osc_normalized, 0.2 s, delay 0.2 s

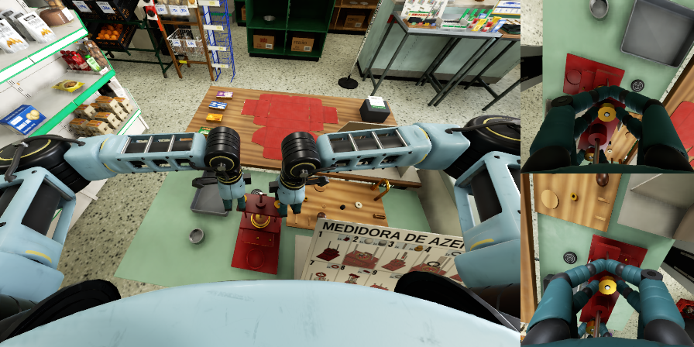R 330 -80 253, 0 0 -100, -99 -10 0, 0, tips 18 -7 127, 19 3 125, -19 18 131, -19 -18 131. L 345 66 253, -1 0 -100, 99 10 -1, 0, tips 19 8 126, 19 -3 124, -19 -18 131, -19 18 130. Base. Camera 125 -2 728, 55 -1 -84, -2 -100 0

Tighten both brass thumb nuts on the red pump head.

[-0.041, 0.022, 0.000, -0.005, 0.006, -0.623, 1.00, 0.000, 0.000, 0.000, 0.000, 0.007, 0.003, 0.000, 0.000, 0.000, 0.000, 0.000, 0.000, 0.038, -0.028, -0.001, 0.002, 0.009, -0.630, 1.00, 0.000, 0.000, 0.000, 0.000, 0.000, 0.000, 0.000, 0.000, 0.000, 0.000, 0.000, 0.000, 0.000, 0.000, 0.000]
